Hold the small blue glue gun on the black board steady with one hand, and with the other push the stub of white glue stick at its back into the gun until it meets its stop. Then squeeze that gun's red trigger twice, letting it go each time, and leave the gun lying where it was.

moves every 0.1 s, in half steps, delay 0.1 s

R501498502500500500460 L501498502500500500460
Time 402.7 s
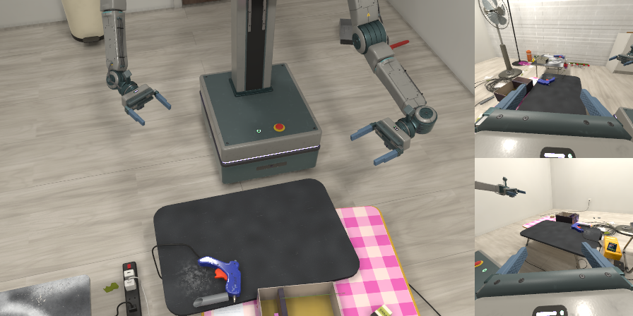C548 R432772551571519432432497427110e393690643 L598749487411519459460506591110e617718592

R504492488501498502460 L496496500499502498460
R512484469502496503460 L487492498501502497460
R521474445504494507500 L478486495503504493500
R530468426505492509461 L470486493504506491500
R537462407507490512500 L464482491503508489500
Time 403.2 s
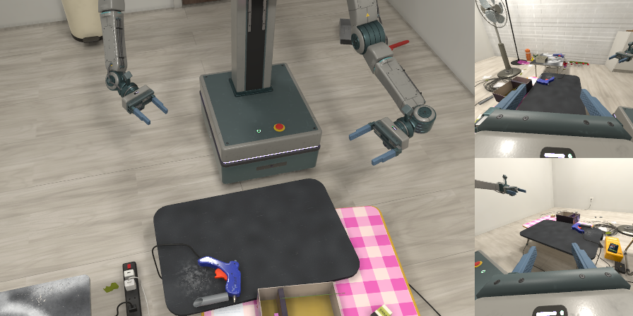C548 R434770545572522434433496426060e392689641 L595748486411522461461506592110e616718592

R541454391508488514500 L460480489503508486500
R546448379509486515500 L456478489505510485460
R547446373510486517500 L452476487505510485460
R548444370509486518500 L447474486506510482460
R548444370509486518500 L441472484506512482460
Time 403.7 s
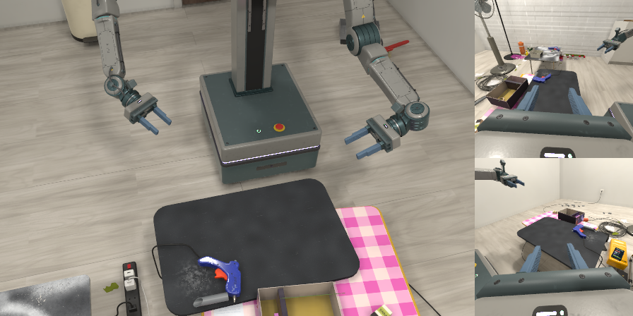C548 R444760519575534444442495419052e388690624 L585744483411533468469507595038e609717587

R548444370509486515500 L439470484506514480462
R548446370510488517500 L436470483506514480500
R548446370510488517500 L434470484506514480500
R548446370510488517500 L433468482506514480500
R546444371510486517500 L434466484506514480500
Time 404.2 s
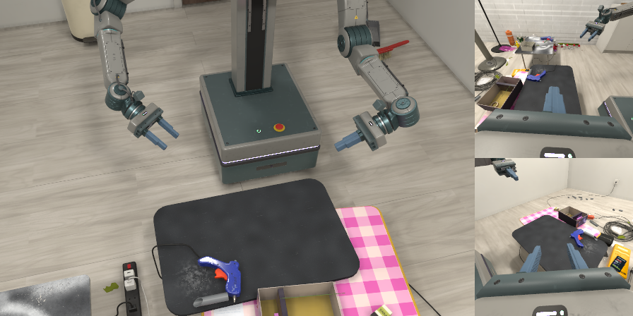C548 R454750493576546454451495413052e396700604 L572738480414546478479506598000e600714580

R546446371510486517500 L436468483507514477500
R546446371510486517500 L439468484507514477500
R546446371510486517500 L439468484506512480500
R547444373510486517500 L442470486506512482500
R547444373510486517500 L445472487506512482500
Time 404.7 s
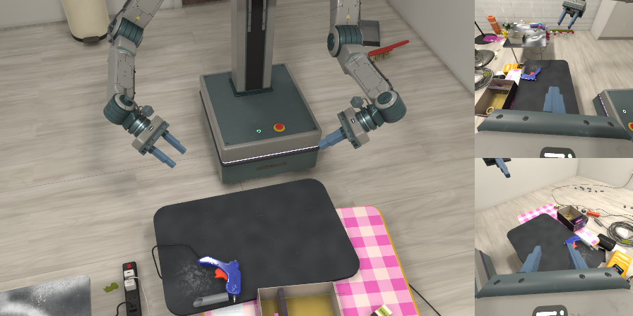C548 R462741469575556465460496408052e410708582 L560733476420559488488504599000e591709573

R547444378510488517500 L453474489504510484500
R545446381510488517500 L456476489505510485500
R542448392508488516500 L462478491504508488500
R538454404507488515500 L467480492503508489500
R530462423505490511500 L471482494502506492500
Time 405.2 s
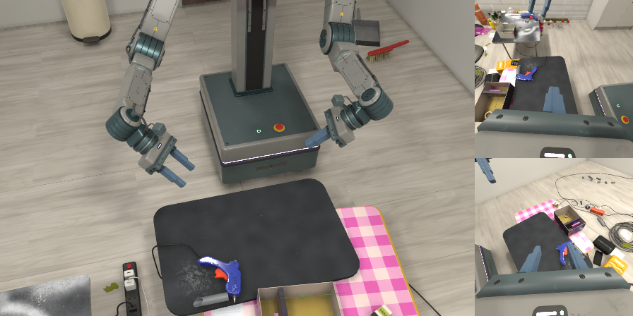C548 R471730442570567477470499405052e436701545 L550729473426568496496501600000e582702565

R524468439505494509500 L476486496502506492500
R517476459503496505500 L482488497
hold
hold
hold
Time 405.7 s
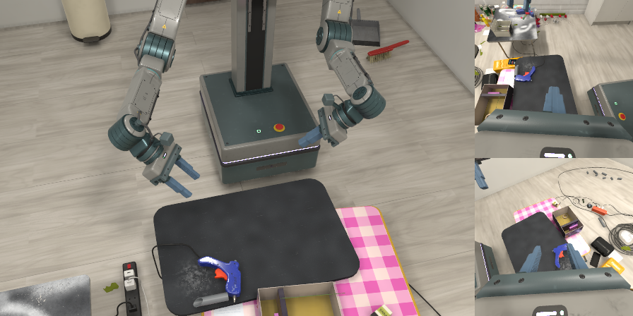C548 R474726434568570481473500404052e443693535 L547727472429570499498500600000e579699563

hold
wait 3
R502494503 L502494503
hold
hold
hold
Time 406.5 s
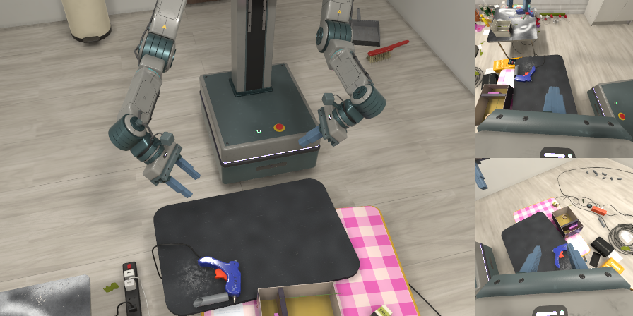C548 R475726434568570481473500404052e443694535 L547727472429570499498500600000e579699563

hold
L501500502
R501502502e504504495 L501504502e501504497
R501512502e504514495 L501514502e501512497
R501524502e504524495 L501524502e501524497
R501534502e502534496 L501534502e501534497
R501542502e502544496 L501542502e501542497
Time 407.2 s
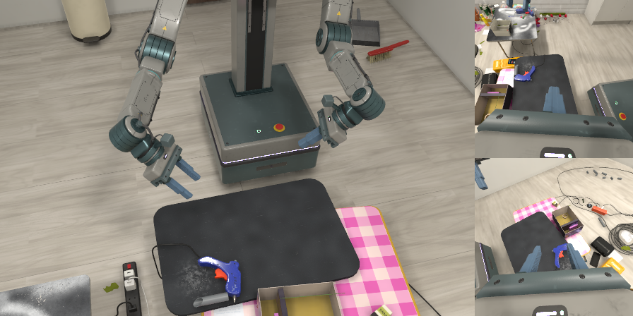C548 R475729434568570481473500404052e443697535 L547730472429570499498500600000e579703563

R501552502e502550496 L502552503e501548497
R499560503e505552497 L502560503e501552497
R501560502e505552497 L501562502e501552497
R501558502e505552497 L501560502e501552497
R501554502e505552497 L499556503e501552497
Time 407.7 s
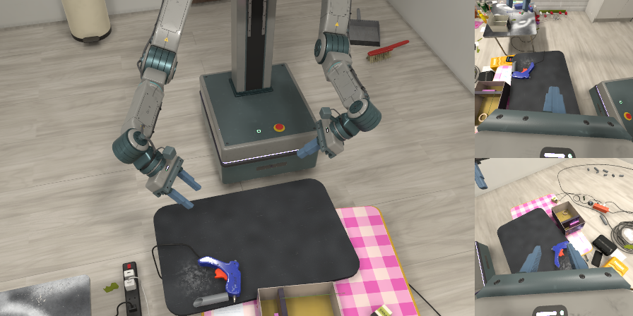C548 R474741434568570481473500404052e444708535 L547741472429570499498500600000e579714563

R501552502e502552496 L501552502e501550497
R499548503e502552496 L501548502e500550496
R501548502e502552496 L501550502e500550496
R501550502e502552496 L501552502e501552497
R501550502e502552496 L501552502e501552497
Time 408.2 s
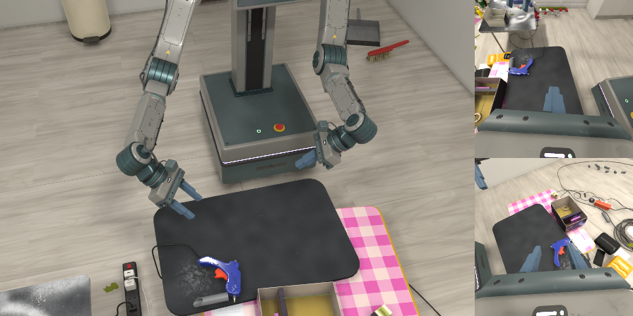C548 R474751434568570481473500404052e444717535 L547752472429570499498500600000e579723563

R501550502e502552496 L501550502e501552497
R501552502e503554498 L501552502e501552497
R501550502e503554498 L501552502e501552497
R501554502e503554498 L501554502e501552497
R501552502e503554498 L501552502e501552497
